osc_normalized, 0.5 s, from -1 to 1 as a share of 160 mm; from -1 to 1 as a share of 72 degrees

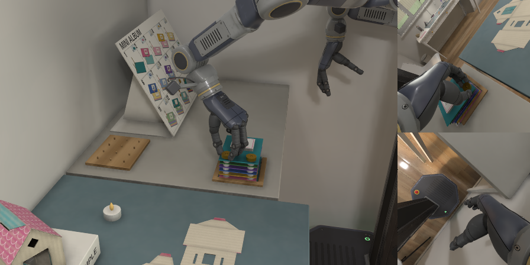R 103 -169 878, -65 4 -76, 76 7 -64, 96, tips 15 -12 123, 21 106 124, 4 106 125, -13 107 122, -28 104 102. L 401 334 870, -2 1 -100, 91 -42 -2, 15, tips 19 -32 124, 25 -65 126, 6 -60 125, -10 -43 56, -22 -42 51. Base. Camera 273 1249 1401, 19 -87 -46, -98 -21 0

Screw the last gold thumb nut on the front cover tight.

[0.000, 0.000, 0.000, 0.000, 0.000, 0.000, -1.00, 0.000, 0.000, 0.000, 0.000, 0.000, 0.000, 0.000, 0.000, 0.000, 0.000, 0.000, 0.000, 0.000, 0.000, 0.000, -0.002, -0.004, -0.005, 0.000, 0.000, 0.000, 0.34, -0.013, 0.057, 0.001, -0.009, -0.048, 0.003, -0.003, -0.075, 0.001, 0.001, 0.006, 0.026, 0.004, 0.018, 0.016, 0.000, 0.000, 0.000]
